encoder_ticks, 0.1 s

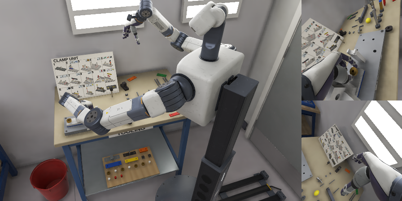R joints 79 15 -43 96 41 -115 49, 592 -73 462, 0 0 -100, 100 0 0, 96, tips 15 -12 123, 21 106 124, 4 106 125, -13 107 122, -28 104 102. L joints 53 35 -55 49 98 -68 -78, 633 273 62, 0 -2 -100, -27 96 -2, 4, tips 1 -33 124, 30 -59 126, 7 -44 69, -10 -42 62, -22 -40 56. Torso joints 836. Base. Camera -319 777 1015, 51 -58 -63, -74 -67 2
2942,2223,1561,3142,2518,736,2603,96,15,-12,123,21,106,124,4,106,125,-13,107,122,-28,104,102,2654,2444,1426,2604,3163,1276,1163,4,1,-33,124,30,-59,126,7,-44,69,-10,-42,62,-22,-40,56,836,0,0,2048

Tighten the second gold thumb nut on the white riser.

2942,2223,1561,3142,2518,736,2603,96,15,-12,123,21,106,124,4,106,125,-13,107,122,-28,104,102,2655,2444,1426,2603,3163,1275,1162,6,-3,-31,124,33,-61,126,7,-45,69,-10,-42,62,-21,-40,55,836,0,0,2048
